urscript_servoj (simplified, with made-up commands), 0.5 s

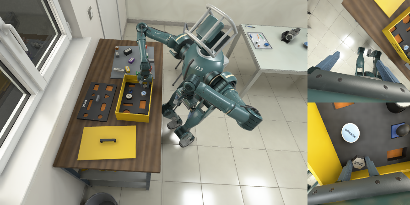R joints 102 56 -121 127 -97 69 14, 346 -223 36, 0 0 -100, 83 -56 0, 39. L joints 133 56 -100 115 -57 103 -119, 348 231 323, 0 0 -100, 0 -100 0, 110. Torso joints 349. Base. Camera 772 586 1107, -31 -48 -82, -87 49 4
right: servoj([1.7859, 0.9847, -2.1203, 2.2183, -1.6991, 1.2105, 0.2488])
right: rq_move(163)
left: servoj([2.3275, 0.9752, -1.7534, 2.0028, -0.9977, 1.7983, -2.0856])
left: rq_move(0)
set_torso([0.349])
set_base([0.000, 0.000, 0.0000])

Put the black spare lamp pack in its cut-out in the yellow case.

right: servoj([1.8593, 1.0178, -2.0687, 2.2478, -1.6067, 1.2871, 0.2220])
set_base([0.000, 0.000, -0.0003])
